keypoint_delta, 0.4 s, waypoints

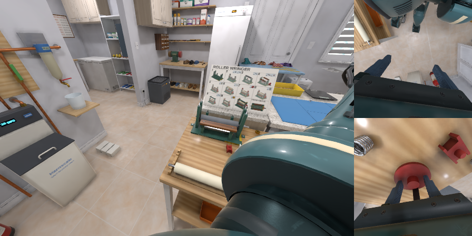R 590 487 258, 16 94 -31, 89 0 46, 54. L -241 92 15, 0 100 0, -78 0 -62, 110. Base. Head -39 34. Camera 510, 0 57 82, 100 0 0

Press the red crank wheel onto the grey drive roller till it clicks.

R500500500529500515470500485
